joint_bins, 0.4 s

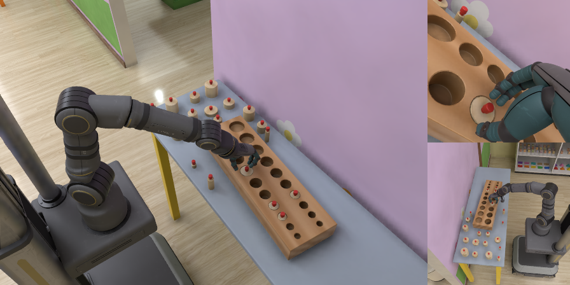R joints 42 2 16 118 17 24 -25, 462 -158 93, 0 1 -100, 97 -25 0, 33, tips 12 17 105, 20 62 106, 6 62 106. Torso joints 369. Base. Camera 38 -693 939, 35 58 -74, 83 -55 -4

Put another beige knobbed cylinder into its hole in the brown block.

129 80 112 180 195 148 29 105 128 128 128 128 128 128 128 128 128 128 128 128 128
